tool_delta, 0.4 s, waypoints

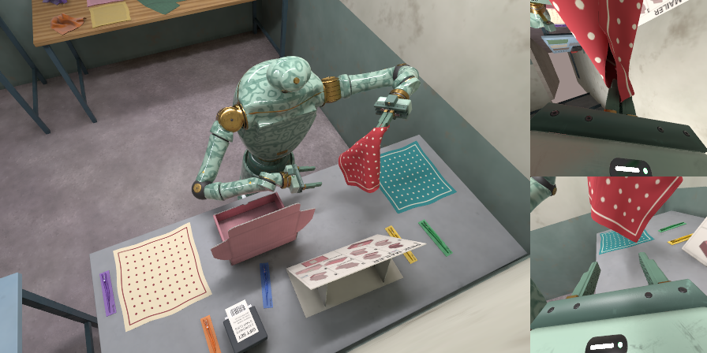R 217 1073 706, 95 18 25, 25 0 -97, 69. L 398 788 715, -54 19 -82, 72 -39 -57, 2. Base. Camera 2039, 1 84 55, 100 -1 0

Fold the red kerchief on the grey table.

R480525560473504505514 L499498500500500500499 B500500500
